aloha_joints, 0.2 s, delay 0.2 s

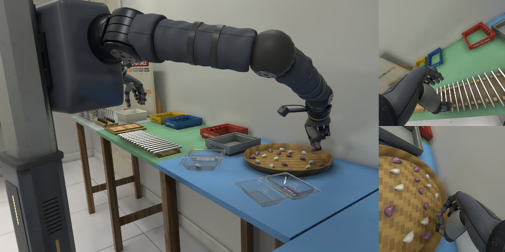R joints 61 71 -83 73 103 -31 -43, 574 -503 43, 10 -17 -98, 86 51 0, 2, tips 18 33 107, 19 57 108, 7 43 67, -10 40 60, -21 40 54. L joints 78 69 -86 142 46 -79 77, 421 220 184, 0 0 -100, -100 0 0, 60, tips 15 -10 124, 21 -84 125, 4 -84 125, -12 -85 122, -27 -87 109. Torso joints 696. Camera -387 -807 352, 73 65 -22, 66 -75 -5
[1.356, 1.199, -1.499, 2.472, 0.797, -1.378, 1.343, 0.62, 0.015, -0.010, 0.124, 0.021, -0.084, 0.125, 0.004, -0.084, 0.125, -0.012, -0.085, 0.122, -0.027, -0.087, 0.109, 1.067, 1.231, -1.454, 1.277, 1.791, -0.536, -0.744, 0.02, 0.018, 0.033, 0.107, 0.019, 0.057, 0.108, 0.007, 0.043, 0.067, -0.010, 0.040, 0.060, -0.021, 0.040, 0.054, 0.696]

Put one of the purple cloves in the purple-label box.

[1.356, 1.199, -1.499, 2.472, 0.797, -1.377, 1.343, 0.62, 0.015, -0.009, 0.124, 0.021, -0.085, 0.125, 0.004, -0.084, 0.125, -0.012, -0.085, 0.122, -0.027, -0.087, 0.109, 0.980, 1.493, -1.445, 1.597, 1.862, -0.494, -0.765, 0.01, 0.018, 0.038, 0.105, 0.019, 0.053, 0.106, 0.007, 0.044, 0.065, -0.010, 0.042, 0.057, -0.021, 0.041, 0.052, 0.696]
